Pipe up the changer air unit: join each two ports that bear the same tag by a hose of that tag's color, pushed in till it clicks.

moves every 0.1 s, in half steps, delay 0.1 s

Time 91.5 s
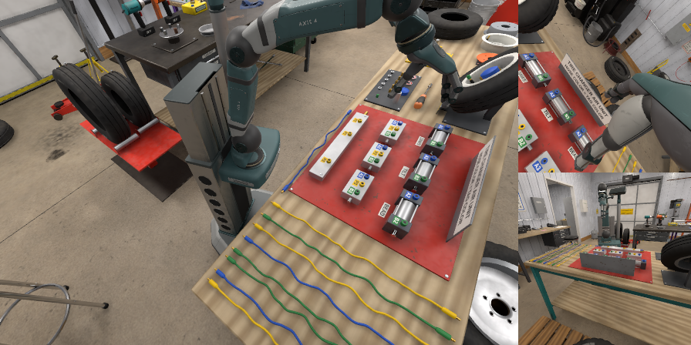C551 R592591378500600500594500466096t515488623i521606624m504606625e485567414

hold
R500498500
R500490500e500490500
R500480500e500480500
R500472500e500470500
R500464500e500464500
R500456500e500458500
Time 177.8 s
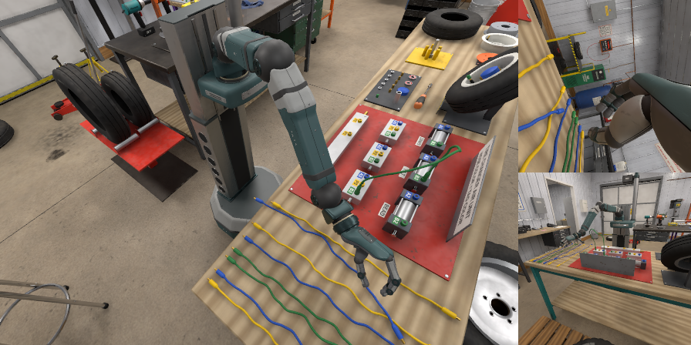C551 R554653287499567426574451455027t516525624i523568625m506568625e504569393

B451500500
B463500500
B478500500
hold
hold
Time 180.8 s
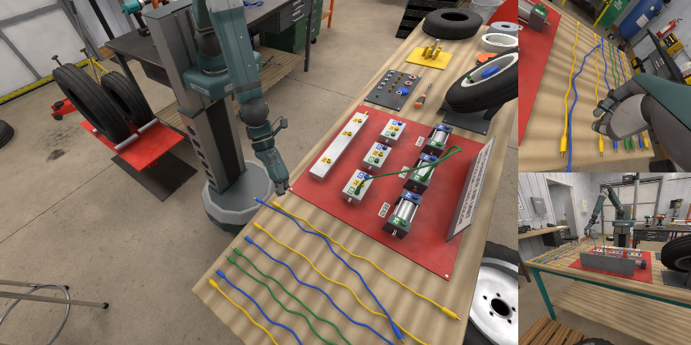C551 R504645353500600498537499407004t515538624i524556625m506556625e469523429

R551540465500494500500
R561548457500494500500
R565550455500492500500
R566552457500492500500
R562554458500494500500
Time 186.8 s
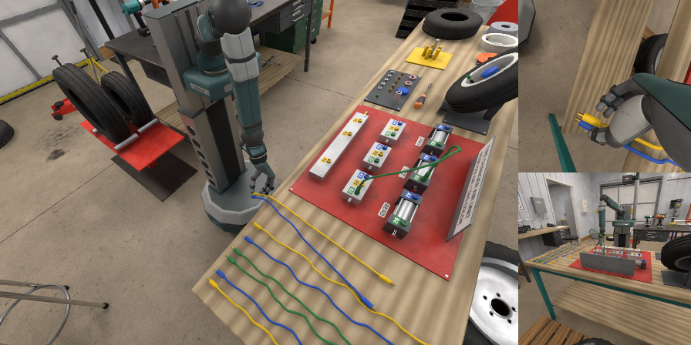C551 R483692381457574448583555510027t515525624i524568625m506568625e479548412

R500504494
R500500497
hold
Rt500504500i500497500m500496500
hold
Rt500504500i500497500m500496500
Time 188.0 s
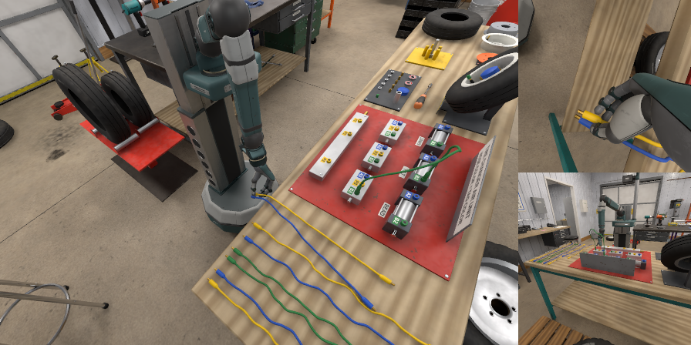C551 R483692380457574448583555510011t515533624i524561625m506559625e479549411

Rt499500500i499496500m500495500
Rt500499500i499501500m500495500
Rm500494500
Rm500494499
Rm500493499
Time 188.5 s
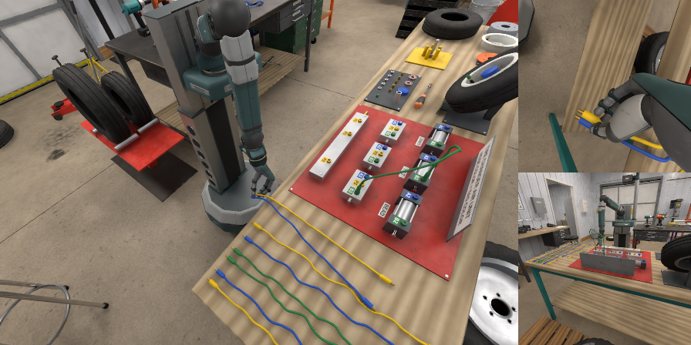C551 R483692380457574448583555510008t515532625i523559625m506553626e479549411

Rt500508498i500497499m500497498
Rt501513497i500495499m499496497
Rt500511497i500496499
Rt500510497
Rt501512497i499496499m500494497
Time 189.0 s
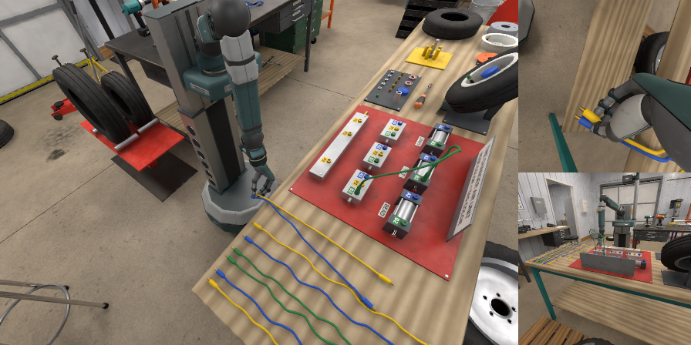C551 R483693380457574448583555510006t515534625i524558625m506552626e479549411

Rt501513496m500493497
hold
Ri499495499
Rt501513496i499495498
hold
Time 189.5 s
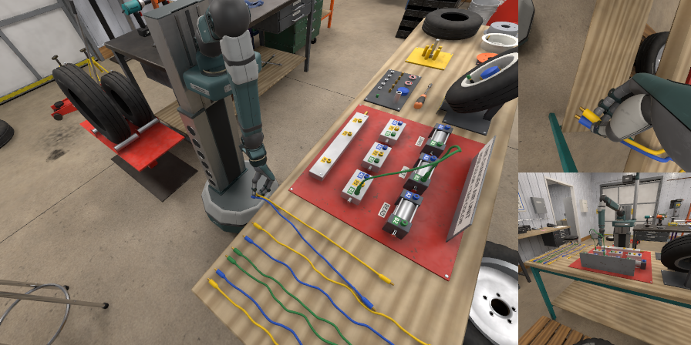C551 R483692380457574448583555510005t515534625i524558625m507552626e479549411

Rt500508497i500499499m499498498
Rt500499499i500505500m500508499
Rt500492499i500509500m501515499
Rt500490500i500509500m500515499
Rm499510500
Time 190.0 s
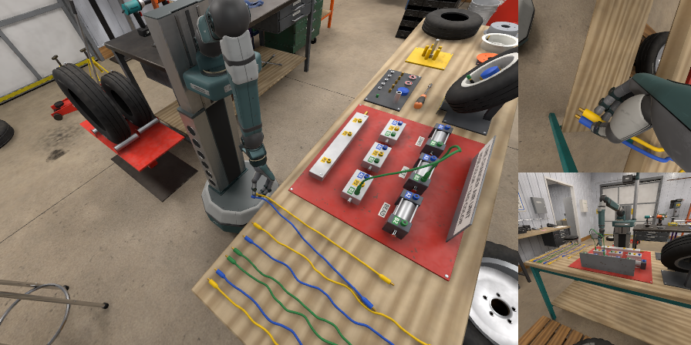C551 R483692380457574448583555510012t515533624i524562625m507559625e479549411

Rt500497500m499504500
hold
hold
hold
hold
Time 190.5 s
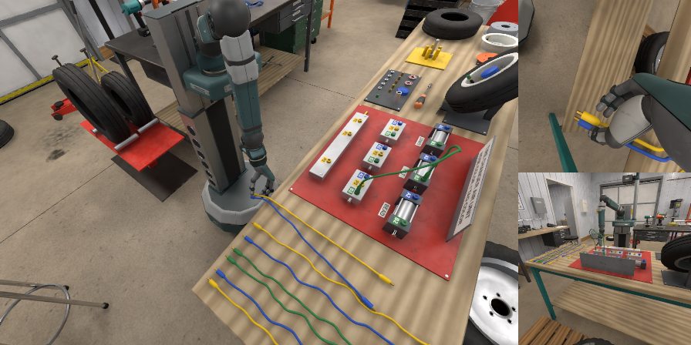C551 R483692380457574448583555510027t515526624i524568625m506568625e479549411

R502492504
R505484510500498500500
R508476515
R508470518500496500500
R507468516500496500500
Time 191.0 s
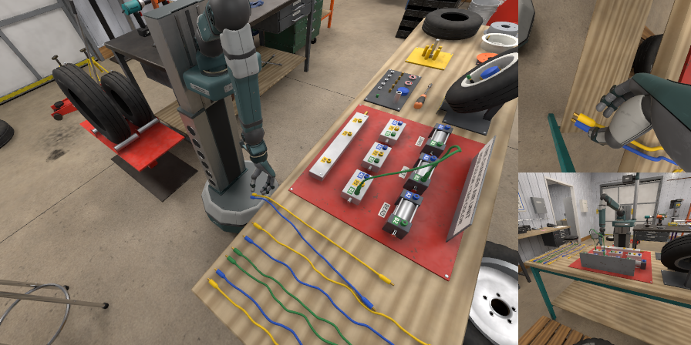C551 R484689382458574448583555511027t515526624i524568625m506568625e479546413

R505472515500496500500
R507480511
R503488508500498500500
R502494504
hold
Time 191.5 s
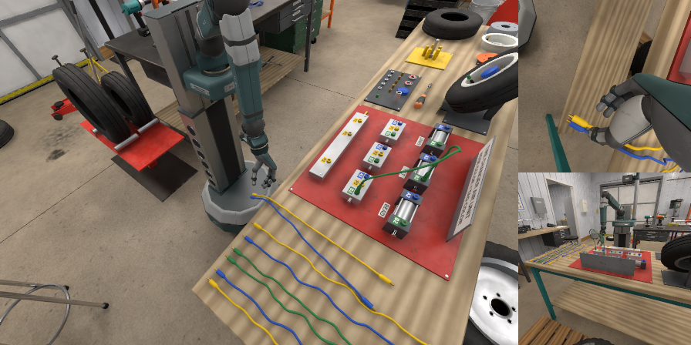C551 R486683385459574446582555513027t515526624i524568625m506568625e479540418

hold
R497512497503504500500
R492526493503506500500
R488536487503508500500
R486538483503510500500
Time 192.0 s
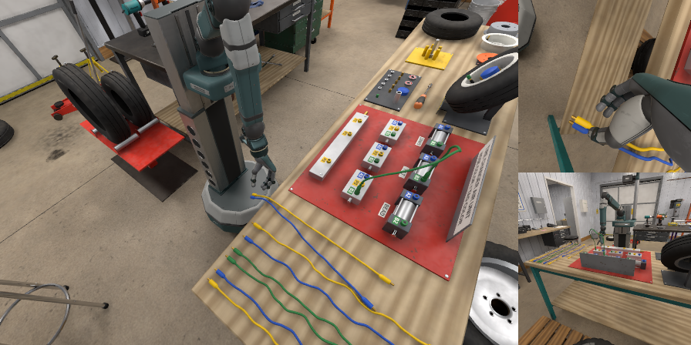C551 R485687385458575449583555512027t515526624i524568625m506568625e479542416

R487530478501508498500
R490520478500506500500
R494512482500504500500
R498508487
hold
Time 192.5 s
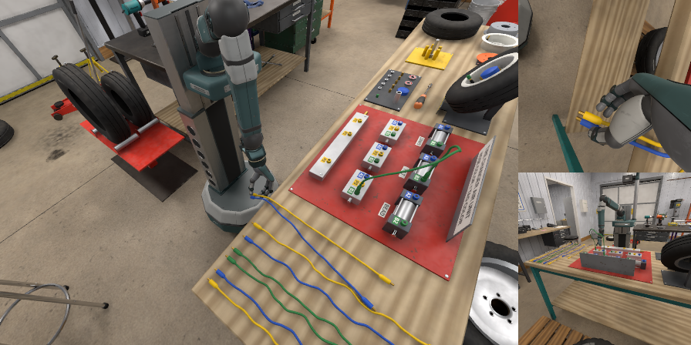C551 R482693380455575452583555507027t515526624i524568625m506568625e478549411

R500500497
Rt500504500i500496500m500496500
hold
Ri500496500m500496500
Rt500503500i500496500m500496500
Ri500496500m500496500
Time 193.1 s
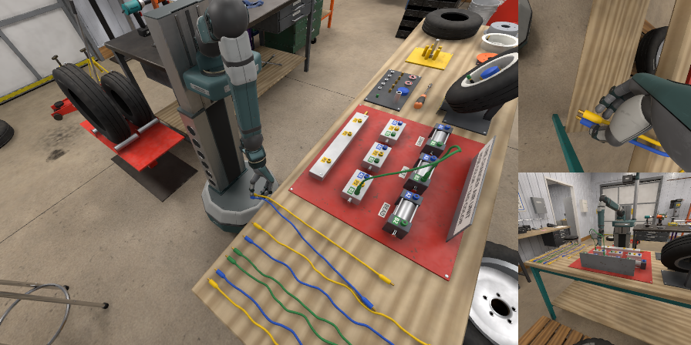C551 R482693379455575452583555507020t515530624i524564625m506564625e478549411

Rt500502500i500496500m500496500
Rt500503500i500496500m500496500
Ri500496500m500496500
Rt499503500i500496500m500496500
Rt499503500i500495500m500496500
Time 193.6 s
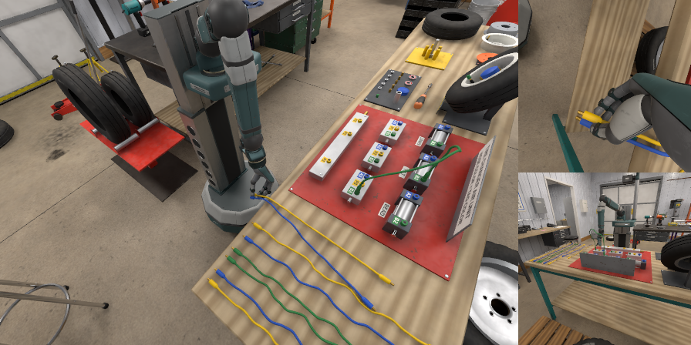C551 R482693379455575452583555507010t516533624i524558625m506558625e478549411

Rt500498500i500501500m500495500
Rm500495500
Rm500495500
Rm500495500
Rm500494500
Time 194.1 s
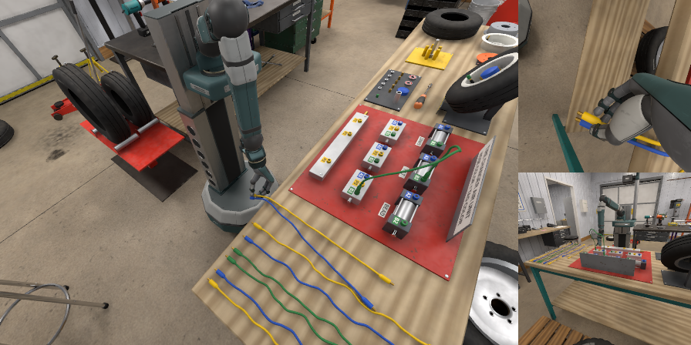C551 R482693379455575452583555507010t515530624i524559625m507552626e478549411

Rt500504500i500498500m500498499
Rt500509498i499496499m499497497
Rt500510498i499495499m499497497
hold
Rt501509498i499496499m500495498
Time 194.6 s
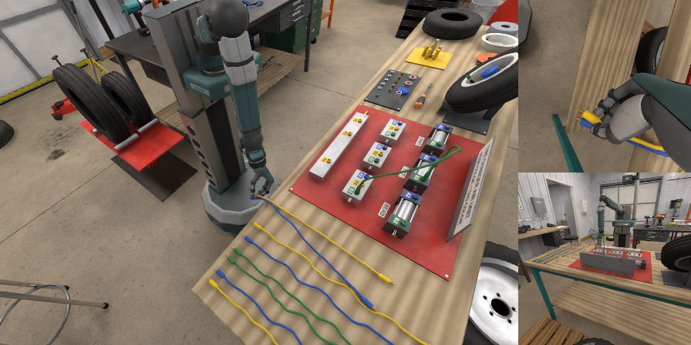C551 R482693379455575452583555507006t515532624i523557625m506551625e478549411

Rt501511497m500494497
Rt501512497i499495498
Rm499493497
hold
hold
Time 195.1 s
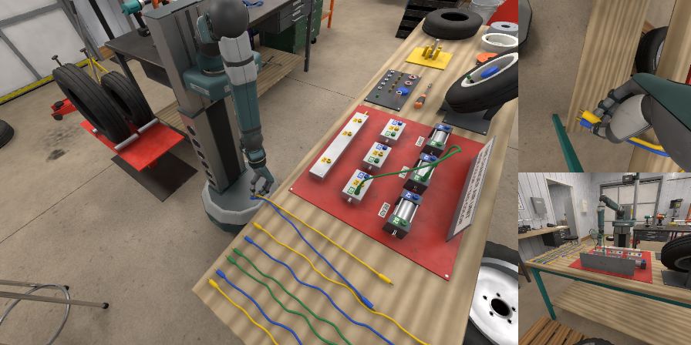C551 R482693379455575452583555507005t515533624i523556625m507551626e478549411

R499474502t501517494i499492497m498491495
R497446503t502519494m498490495
R496418505t502519493
R495400503500502500500i498492497
R496390502t503520493i498491497m500489494
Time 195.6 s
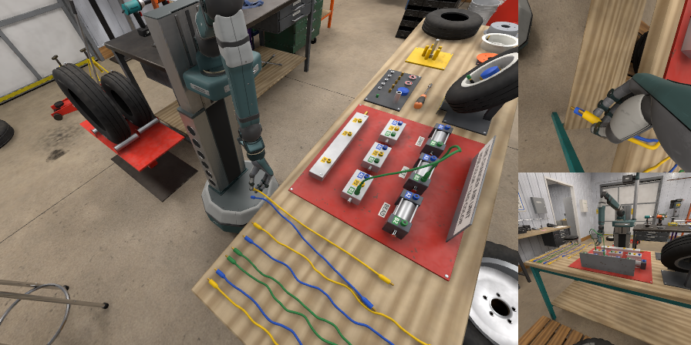C551 R482680380455575452583555507004t515533624i524556625m505551626e476540416

R495388503500502500500t503523491i498490496m500488493
R493388505501506498500t503525490i498489496m499487493
R495388506503510497500t503527489i497488495m498486492
R497390510505514497500
R498390514507520495500i497488495m496485492
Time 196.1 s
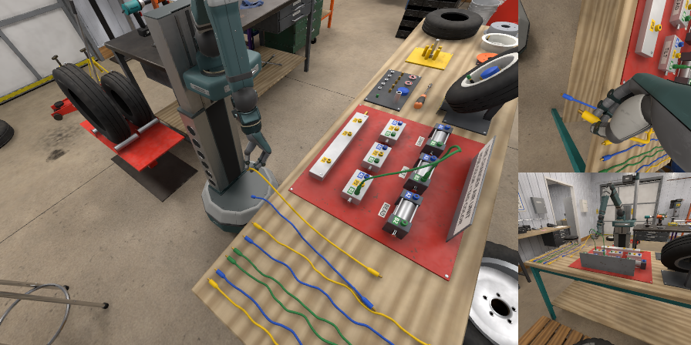C551 R481651381454576455585553503004t515533624i523555625m508551626e467517436

R501390517507526492500
R502390520508530491500
R502392523511534491500
R503392524512540489500
R505394525512544489500
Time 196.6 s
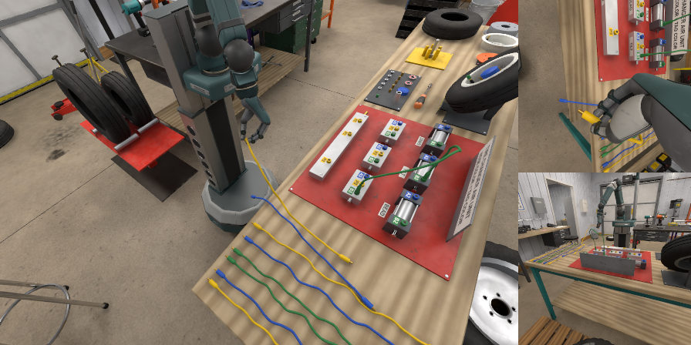C551 R481622388451583474587547485004t515533624i523555625m507550626e457505460

R506392526512544489500
R505394528512546489500
R505394528512546489500
R505394528512546489500
R505394528511546491500
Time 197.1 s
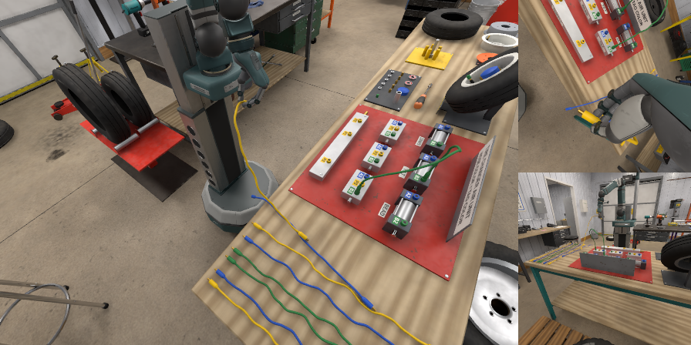C551 R483594397455589502579541455004t515533624i523555625m507550626e450502479

R504394530512546492500
R502396528512546492500
R502402525511544493500
R502414523510538495500
R503436518507528495500
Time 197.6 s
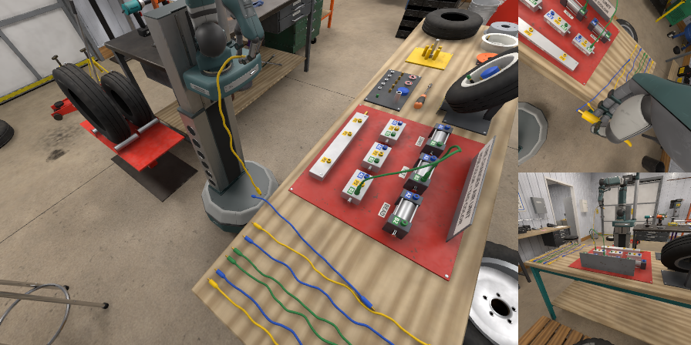C551 R484567405468591527558541430004t515534624i523555625m508550626e445502489

R502456513505520497500
R500478506
hold
R498500499500500500500
hold
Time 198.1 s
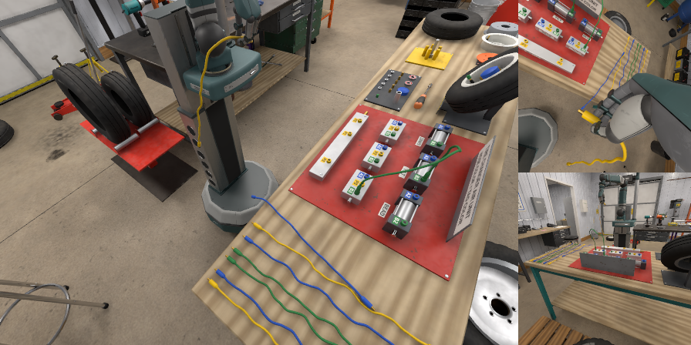C551 R485559408473590533550543425004t515534624i523555625m507550626e444502491

hold
hold
hold
hold
hold
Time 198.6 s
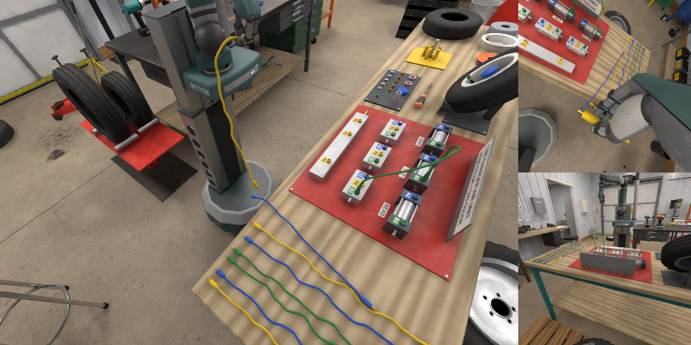C551 R485559408473591533550542425004t515534624i523555625m507550626e444502491

hold
hold
hold
hold
hold
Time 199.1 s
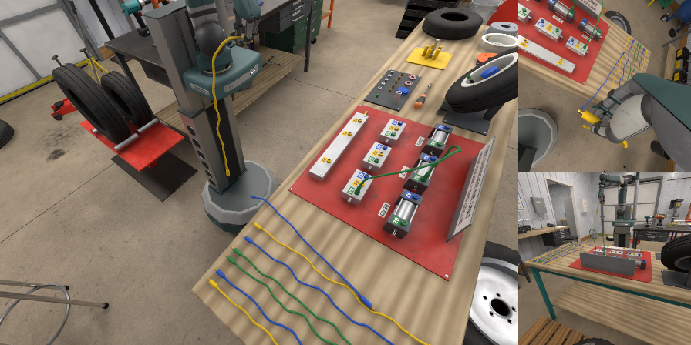C551 R485559408473591533550542425004t515534624i523555625m507550626e444502491

hold
hold
hold
hold
R503524503
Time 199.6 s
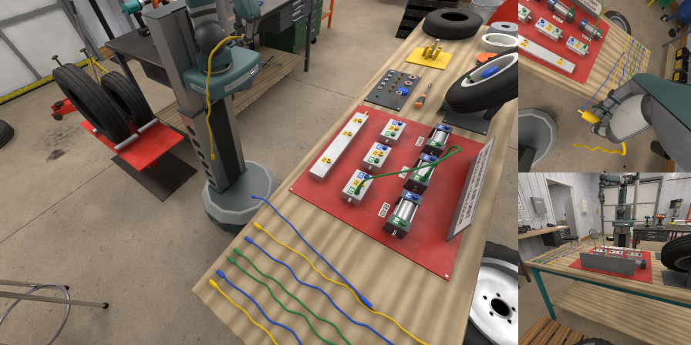C551 R485559408473591533550542425004t515534624i523555625m507550626e444502491

R508550507496498499500
R511578509494494498500
R514596512493492496500
R515606513493494496500
R518606513491492495500
